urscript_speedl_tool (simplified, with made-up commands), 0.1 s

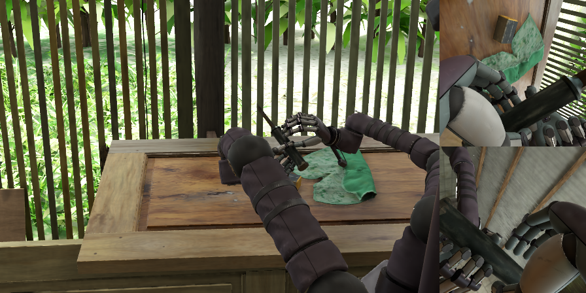R 204 712 1586, -97 16 -17, -6 -87 -49, 47, tips 15 12 139, 21 73 141, 4 73 140, -12 74 136, -27 76 121. L 213 729 1558, 81 -34 48, -5 -86 -52, 27, tips 16 -21 139, 21 -62 140, 4 -62 140, -12 -62 136, -27 -60 121. Camera 1769, 0 42 91, 100 0 0

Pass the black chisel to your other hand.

right: speedl(in_tool([0.000, 0.000, 0.000, 0.00, 0.00, 0.00]), a=5)
right: rq_move(155)
right: set_thumb([-0.001, 0.027, 0.000])
right: set_index([0.000, -0.029, 0.004])
right: set_middle([0.000, -0.029, -0.001])
right: set_ring([0.000, -0.022, 0.000])
right: set_little([0.000, -0.024, 0.000])
left: speedl(in_tool([0.000, 0.000, 0.000, 0.00, 0.00, 0.00]), a=5)
left: rq_move(228)
left: set_thumb([0.000, 0.000, 0.000])
left: set_index([0.000, 0.000, 0.000])
left: set_middle([0.000, 0.000, 0.000])
left: set_ring([0.000, 0.000, 0.000])
left: set_little([0.000, 0.000, 0.000])
